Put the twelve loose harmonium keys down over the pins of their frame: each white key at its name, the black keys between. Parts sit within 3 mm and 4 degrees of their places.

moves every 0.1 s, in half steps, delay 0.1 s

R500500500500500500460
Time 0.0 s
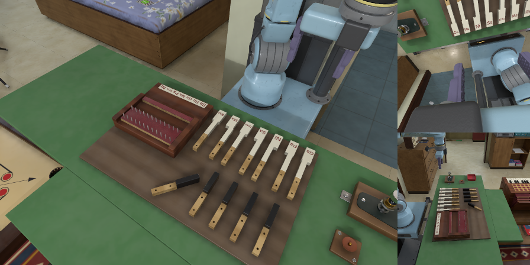C550 R560567343500600500417500556072e561512425

R496506499500500500460
R491514496500498500460
R478530493500498500467
R466546490
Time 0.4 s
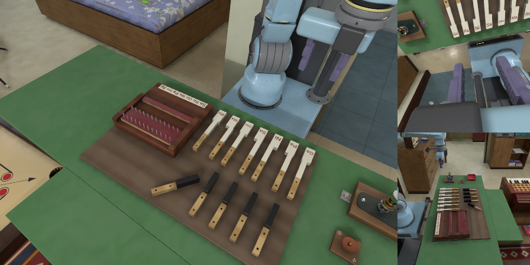C550 R558569343500600500417500556037e561512425

R455560485500498500500
R447570482
R443580481500498500500
R443586481
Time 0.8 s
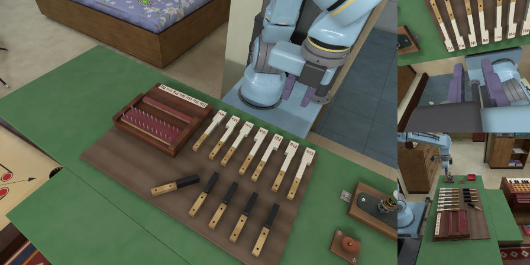C550 R548584340500600501416500555024e559512419

R449588483497498501500
R455590485
R466586490499498502500
R474582492
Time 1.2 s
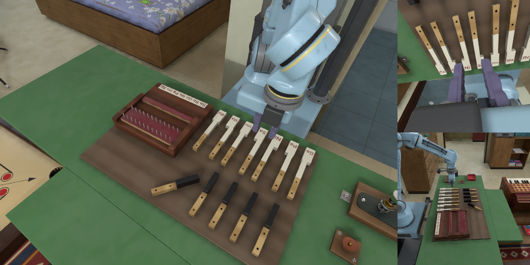C550 R537603336500600500415500553024e555515409

R486572496500498500500
R494562498500498500500
R498548499
R500532500
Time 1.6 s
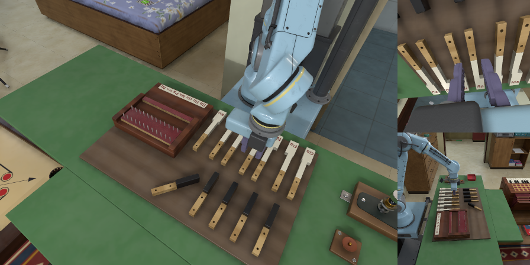C550 R534619335500600500415500552024e552518399

R500516500
hold
hold
R500502500
R496514499
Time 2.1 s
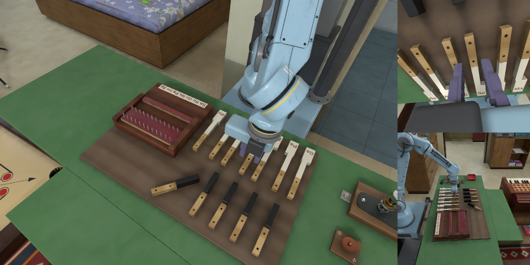C550 R534622335500600500415500552024e552519397

R491524496
R491526496500498500500
R492522497
R494514498
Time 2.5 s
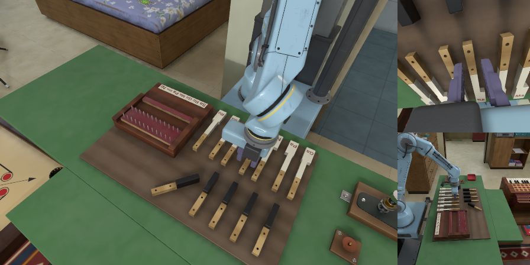C550 R533626335500600500414500551024e550520394

R496508499
hold
hold
R500500500500500500476
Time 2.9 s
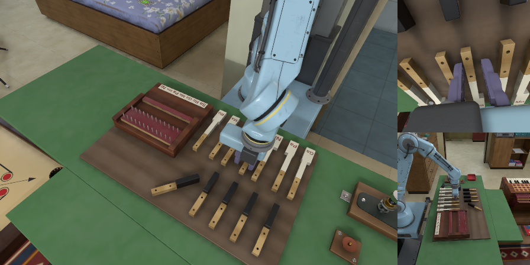C550 R532628335500600500414500551024e550521392

hold
hold
hold
hold
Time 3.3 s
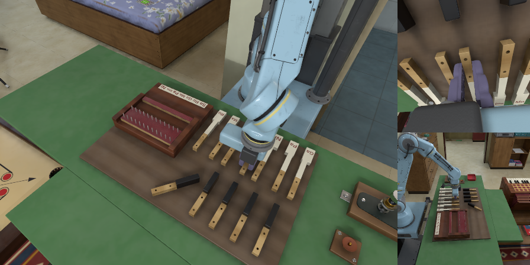C550 R532628335500600500414500551012e550521392

hold
hold
hold
R500480500
R499458502
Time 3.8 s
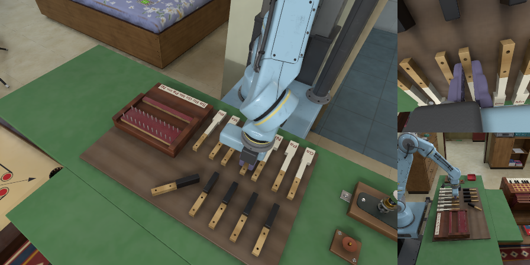C550 R532628335500600500414500551012e550521392

R489444505
R476438508
R453442517
R433454525
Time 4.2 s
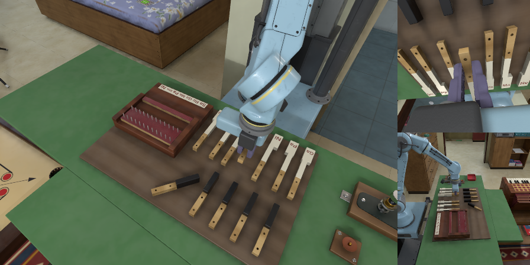C550 R528615336500600500414500551012e551518399

R414466529
R404476533
R401486533
R406496534
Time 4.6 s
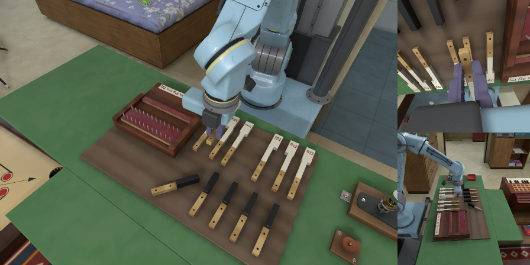C550 R509608343500600500414500551012e547517404

R415506530
R429512525
R447512518
R462510514
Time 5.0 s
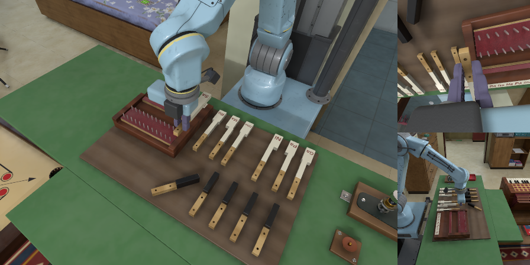C550 R492610349500600500414500551012e540518403

R480506508
R491502503
hold
hold
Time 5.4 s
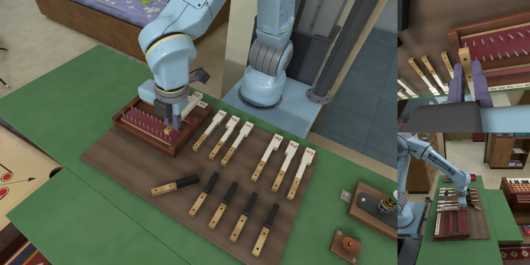C550 R487611351500600500414500551012e537519402

hold
R502510501500502500500
R503518502
R502522501498502499500
R502520501
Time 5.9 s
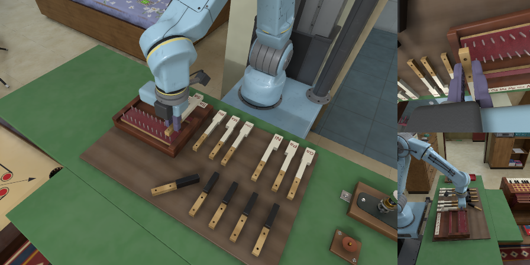C550 R488613351500600500415500552012e537519402

R499518502500500500500
R500514500
R500514500
R500514500
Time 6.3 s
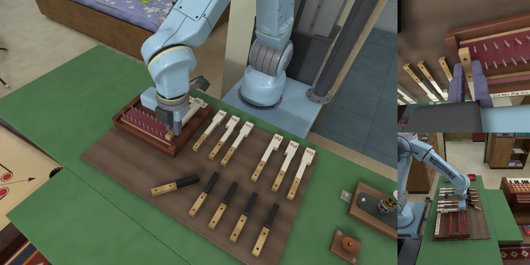C550 R488617351500600499415500552012e536520400

R500512500
R501510498
R500506500
R500502500
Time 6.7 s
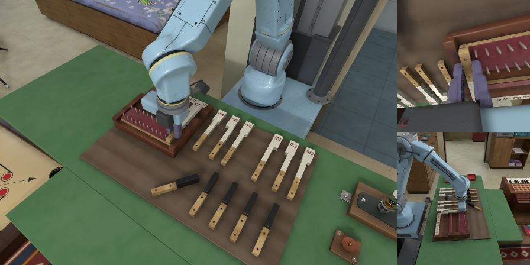C550 R488619351500600500415500552012e535521399

hold
hold
R501500498500500500510
R503500499500500500506
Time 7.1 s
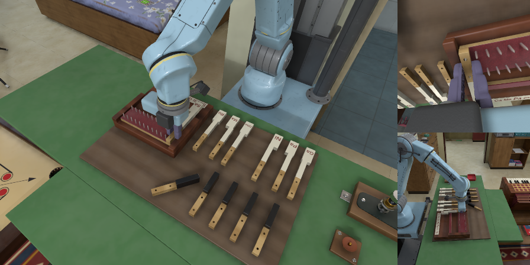C550 R488620351500600500415500552012e535521399

hold
hold
hold
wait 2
R500478500
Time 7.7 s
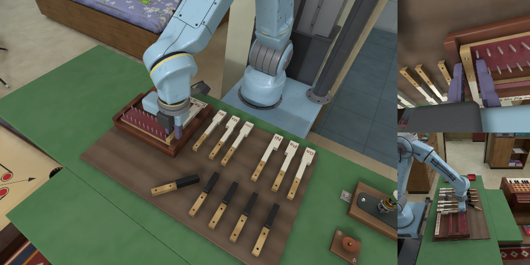C550 R488620351500600500415500552018e535521399

R504460501
R528466504
R553484506
R571506509
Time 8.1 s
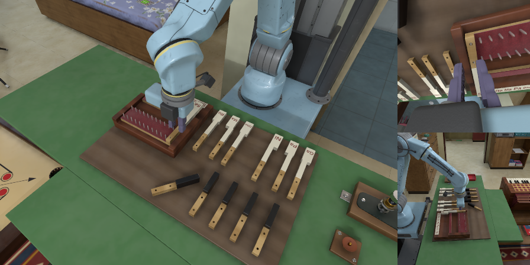C550 R492613352500600500415500552018e538519403

R574526508500498500500
R552540505
R524542504
R506528502
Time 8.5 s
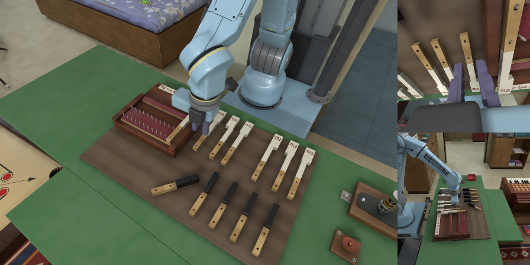C550 R505619353500600499414500551018e544517405

R502510501
hold
hold
R498514496
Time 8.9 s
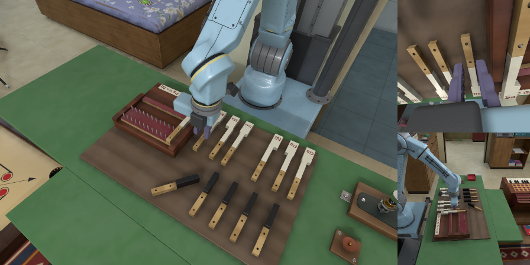C550 R506622353500600500414500551018e543518404

R496528492
R494530491502500501500
R496522495
R498514496
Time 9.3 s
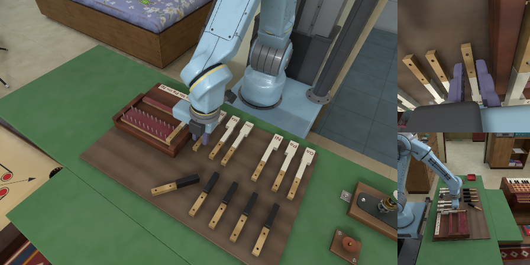C550 R505627352500600500414500551018e541519400

R498508499
hold
hold
R500500500500500500483
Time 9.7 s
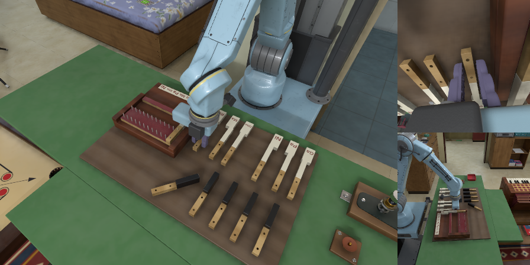C550 R504629352500600500414500551018e540520398

hold
hold
hold
hold
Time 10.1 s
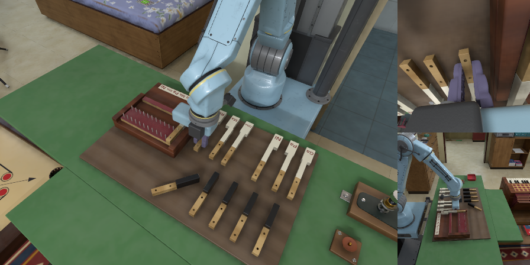C550 R504629352500600500414500551012e540520398

hold
R500480500
R500458500
R491440503
R476432503
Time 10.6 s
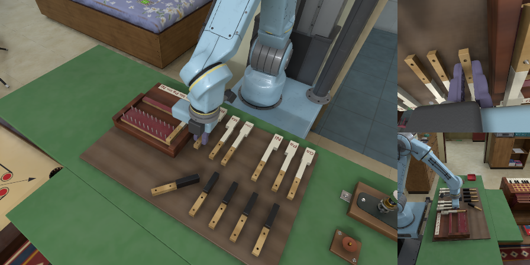C550 R505624352499600500414500551012e542519401

R452440507
R435458508
R427480509
R431494510
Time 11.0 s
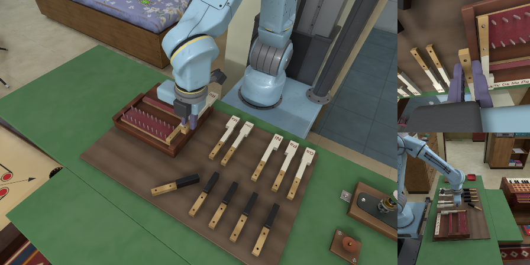C550 R495612353500600500414500551012e541517406

R448508506
R463514505
R479512503
R490506501498500499500
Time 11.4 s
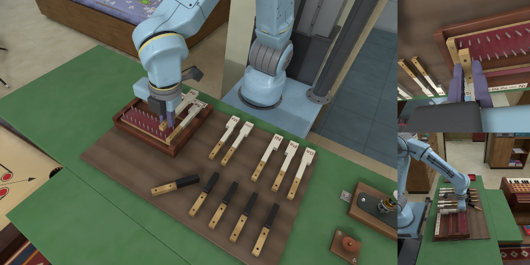C550 R483612355500600500414500551012e535520403

hold
R500502500500500500500
hold
hold
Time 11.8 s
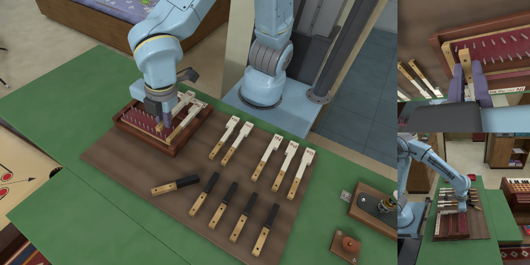C550 R482613355500600500414500551012e534520402

hold
R500504500
R500508500500502500500
R500512500
R500512500
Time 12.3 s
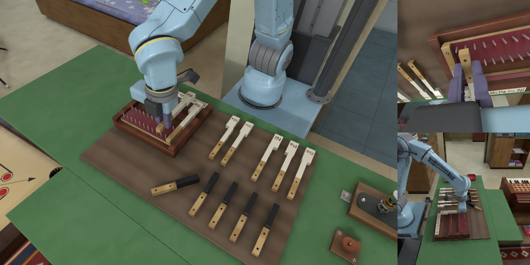C550 R482614355500600500414500552012e534520402

R500512500
R500512500
R500512500
R500514500
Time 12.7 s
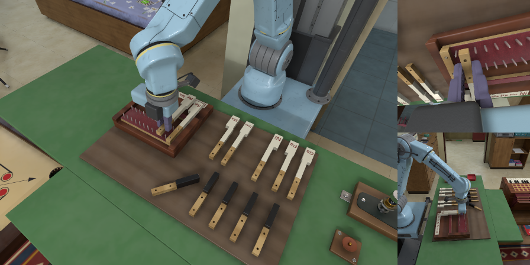C550 R482617355500600500415500552012e533521401

R500512500
R500510500500502500500
R500506500
hold
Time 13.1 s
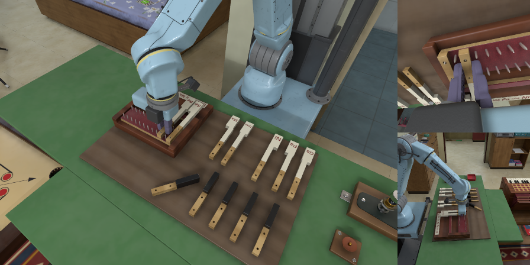C550 R482620355500600500415500553012e532522400

hold
R501500498500500500510
R503500499500500500506
hold
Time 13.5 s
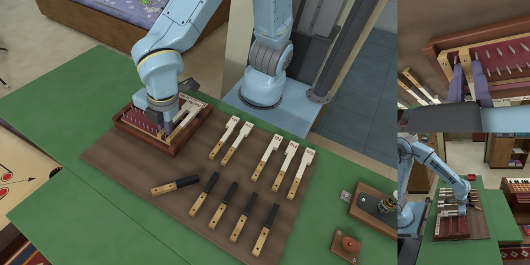C550 R482620355500600500415500553015e532522400

R500500500
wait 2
R500478500
R503460499500500500503
R512464496
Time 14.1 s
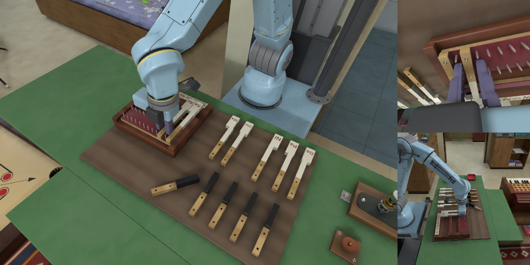C550 R482618355500600500415500553018e533521400

R524482489
R545490479
R568494470
R585498462
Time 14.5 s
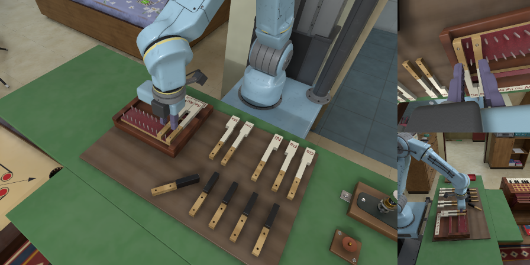C550 R488613352500600500415500553021e537519403

R595500457500498500500
R601500456
R600500458
R600500458
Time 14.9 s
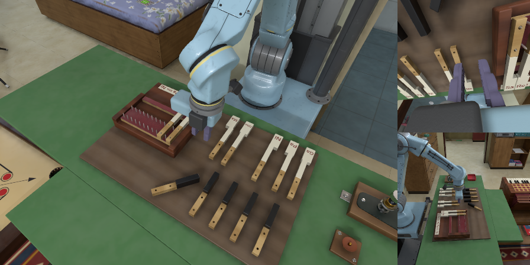C550 R508613343500600500415500552021e545518402

R600500458
R598502457
R598508457
R598518457
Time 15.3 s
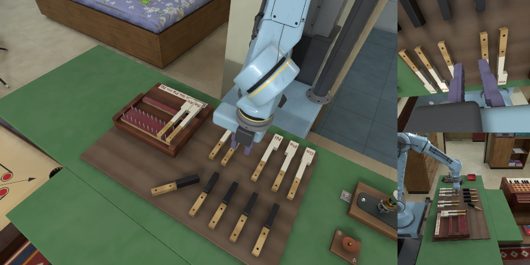C550 R530613334500600500415500552021e551518400

R594526459e533514462
R582528463
R570526470
R550522478
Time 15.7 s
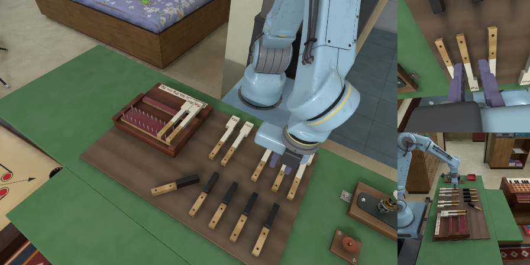C550 R550618324499600500415500552021e558520392

R537518484500498500500
R520510492
R509504497
hold
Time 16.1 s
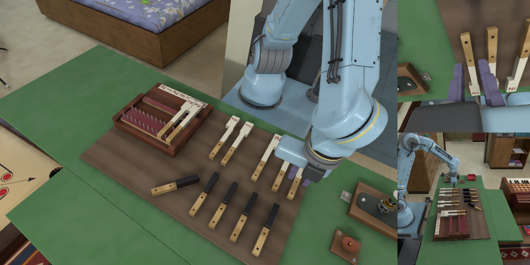C550 R559622321499600500414499551021e560523388

hold
R496516495
R491530492501500498500
R491532492
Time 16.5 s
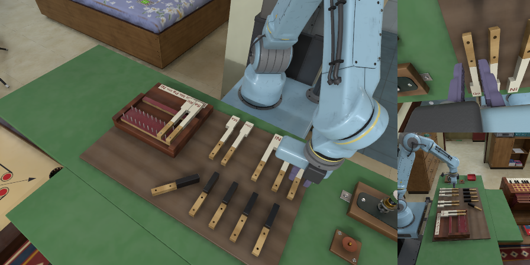C550 R559623320499600500414500551021e560523387

R493522496
R497514498
R496508499
hold
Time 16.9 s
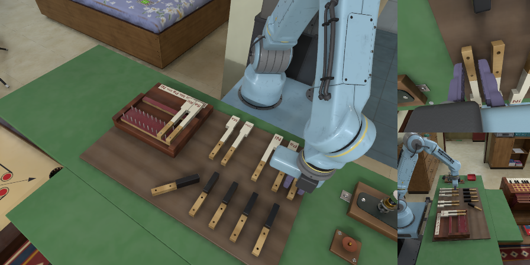C550 R557628319500600500414500551021e560525383

R500500500
R500500500500500500480
R500500500
hold
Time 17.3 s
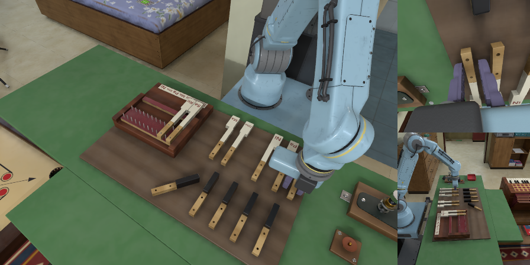C550 R557629319500600500414500551019e559525382

hold
hold
hold
R500480500
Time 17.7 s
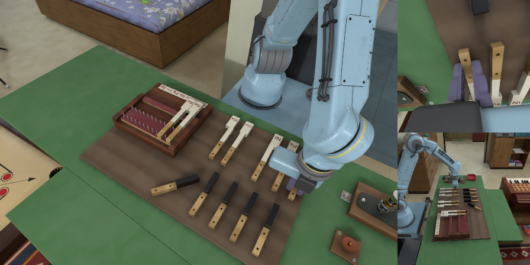C550 R557629319500600500414500551012e559525382

R499460502
R491448506
R477446509500500500500
R456448519
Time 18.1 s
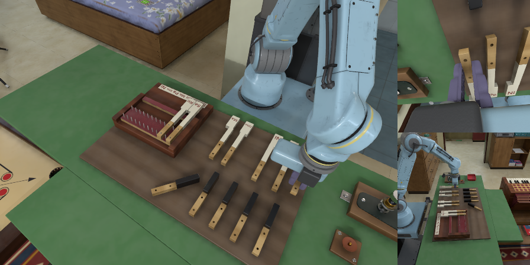C550 R556621320500600500414500551012e559523387

R438458529
R421470539
R412478543
R408488545
